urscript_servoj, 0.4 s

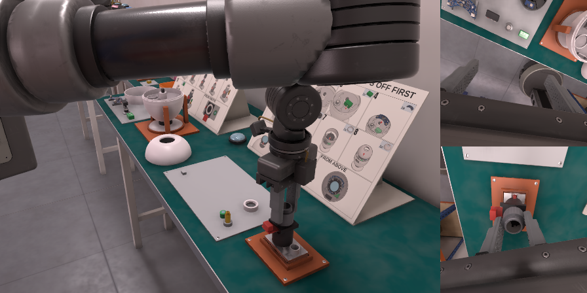R joints 100 50 -114 111 -73 1 54, 473 -356 913, 0 0 -100, 100 10 0, 34. L joints -51 132 41 88 -72 25 124, 529 482 1053, 0 0 -100, 0 -100 0, 110. Torso joints 748. Camera 47 -710 1315, 56 70 -45, 78 -63 -2
servoj([1.7439, 0.8728, -1.9813, 1.9318, -1.2714, 0.0112, 0.9373]) # right
rq_move(177) # right
servoj([-0.8961, 2.3063, 0.7084, 1.5435, -1.2563, 0.4412, 2.1573]) # left
rq_move(0) # left
set_torso([0.748])

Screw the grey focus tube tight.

servoj([1.7736, 0.8686, -2.0207, 1.9370, -1.2464, 0.0211, 1.7927]) # right
rq_move(254) # right
servoj([-0.8910, 2.3089, 0.7083, 1.5415, -1.2610, 0.4458, 2.1556]) # left
set_torso([0.746])
